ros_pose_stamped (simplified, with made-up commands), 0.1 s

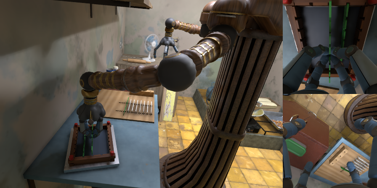R 372 -412 298, 0 0 -100, 0 100 0, 157, tips 0 -89 179, 89 0 179, 0 88 179, -88 0 179. L 614 493 83, -1 0 -100, 32 95 0, 7, tips 0 13 178, 13 0 179, 0 -13 179, -13 0 179. Base. Camera 262 1150 665, 17 -89 -43, -97 -22 8
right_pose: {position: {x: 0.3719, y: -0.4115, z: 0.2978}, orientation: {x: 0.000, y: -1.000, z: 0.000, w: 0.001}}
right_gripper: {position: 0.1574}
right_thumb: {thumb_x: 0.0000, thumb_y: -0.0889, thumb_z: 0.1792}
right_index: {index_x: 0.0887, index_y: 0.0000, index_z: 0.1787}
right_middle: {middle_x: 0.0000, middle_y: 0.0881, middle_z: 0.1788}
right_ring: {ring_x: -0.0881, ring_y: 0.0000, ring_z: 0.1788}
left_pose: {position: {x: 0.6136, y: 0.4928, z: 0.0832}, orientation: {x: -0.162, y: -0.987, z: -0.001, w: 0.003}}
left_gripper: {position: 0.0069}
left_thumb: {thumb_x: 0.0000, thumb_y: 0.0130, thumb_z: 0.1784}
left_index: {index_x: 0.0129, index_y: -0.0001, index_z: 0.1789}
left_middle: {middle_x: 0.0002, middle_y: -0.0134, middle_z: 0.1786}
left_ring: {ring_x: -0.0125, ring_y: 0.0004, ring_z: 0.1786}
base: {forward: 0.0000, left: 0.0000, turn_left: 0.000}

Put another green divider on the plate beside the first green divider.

right_pose: {position: {x: 0.3719, y: -0.4114, z: 0.2978}, orientation: {x: 0.000, y: -1.000, z: -0.001, w: 0.001}}
right_gripper: {position: 0.1575}
right_thumb: {thumb_x: 0.0000, thumb_y: -0.0893, thumb_z: 0.1796}
right_index: {index_x: 0.0891, index_y: 0.0000, index_z: 0.1787}
right_middle: {middle_x: 0.0000, middle_y: 0.0884, middle_z: 0.1787}
right_ring: {ring_x: -0.0884, ring_y: 0.0000, ring_z: 0.1787}
left_pose: {position: {x: 0.6137, y: 0.4927, z: 0.0794}, orientation: {x: -0.162, y: -0.987, z: -0.013, w: 0.010}}
left_gripper: {position: 0.0000}
left_thumb: {thumb_x: 0.0000, thumb_y: 0.0066, thumb_z: 0.1747}
left_index: {index_x: 0.0010, index_y: 0.0047, index_z: 0.1720}
left_middle: {middle_x: -0.0028, middle_y: -0.0044, middle_z: 0.1735}
left_ring: {ring_x: -0.0015, ring_y: -0.0025, ring_z: 0.1726}
base: {forward: 0.0000, left: -0.0001, turn_left: 0.000}
